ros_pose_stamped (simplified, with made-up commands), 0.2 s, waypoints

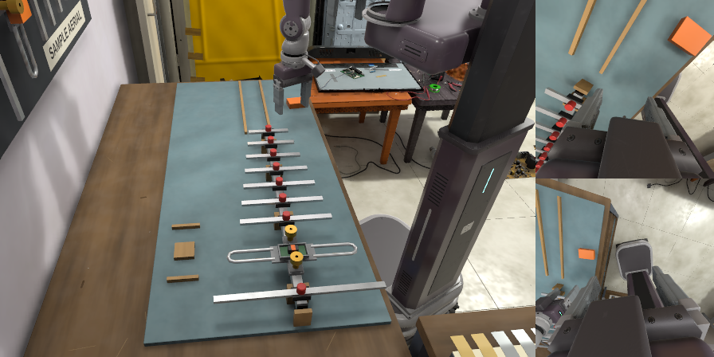R 344 67 259, 0 0 -100, 0 -100 0, 94. L 229 330 93, -1 -1 -100, -2 -100 1, 75. Base. Camera -612 948 667, 65 -42 -63, -53 -85 2
right_pose: {position: {x: 0.3437, y: 0.0673, z: 0.2593}, orientation: {x: 1.000, y: 0.000, z: -0.001, w: 0.002}}
right_gripper: {position: 0.0940}
left_pose: {position: {x: 0.2288, y: 0.3298, z: 0.0934}, orientation: {x: 1.000, y: -0.011, z: -0.006, w: 0.006}}
left_gripper: {position: 0.0755}
base: {forward: 0.0000, left: 0.0000, turn_left: 0.000}

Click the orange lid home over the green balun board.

right_pose: {position: {x: 0.3433, y: 0.0673, z: 0.2600}, orientation: {x: 1.000, y: 0.000, z: 0.000, w: 0.001}}
left_pose: {position: {x: 0.3114, y: 0.2545, z: 0.0734}, orientation: {x: 0.990, y: -0.143, z: -0.006, w: 0.000}}
base: {forward: -0.0001, left: 0.0000, turn_left: 0.000}
